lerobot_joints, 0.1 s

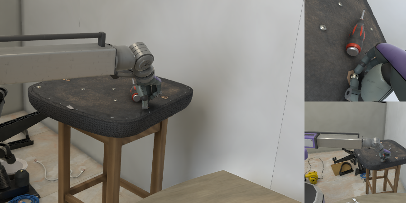R joints -50 88 319 26 -59 -63, 559 731 202, 18 4 -98, -20 98 0, 0, tips 17 35 104, 18 61 105, 6 36 87, -9 31 78, -18 32 70. Torso joints 431. Camera 964 -712 783, -24 90 -35, 96 28 7
{"j1.pos": -50.4, "j2.pos": 88.1, "j3.pos": 319.4, "j4.pos": 26.3, "j5.pos": -58.6, "j6.pos": -62.8, "grip.pos": 0, "thumb_x.pos": 17.3, "thumb_y.pos": 34.5, "thumb_z.pos": 104.1, "index_x.pos": 18.4, "index_y.pos": 60.8, "index_z.pos": 104.6, "middle_x.pos": 6.4, "middle_y.pos": 36.2, "middle_z.pos": 86.7, "ring_x.pos": -8.8, "ring_y.pos": 31.3, "ring_z.pos": 78.3, "little_x.pos": -18.3, "little_y.pos": 32.0, "little_z.pos": 70.0, "t1.pos": 431.0}

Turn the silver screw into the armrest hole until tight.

{"j1.pos": -50.5, "j2.pos": 88.0, "j3.pos": 318.3, "j4.pos": 25.7, "j5.pos": -58.1, "j6.pos": -61.6, "grip.pos": 0, "thumb_x.pos": 17.1, "thumb_y.pos": 36.7, "thumb_z.pos": 104.0, "index_x.pos": 18.4, "index_y.pos": 60.8, "index_z.pos": 103.6, "middle_x.pos": 6.4, "middle_y.pos": 36.3, "middle_z.pos": 86.9, "ring_x.pos": -8.8, "ring_y.pos": 31.1, "ring_z.pos": 77.8, "little_x.pos": -18.0, "little_y.pos": 32.9, "little_z.pos": 69.8, "t1.pos": 430.9}
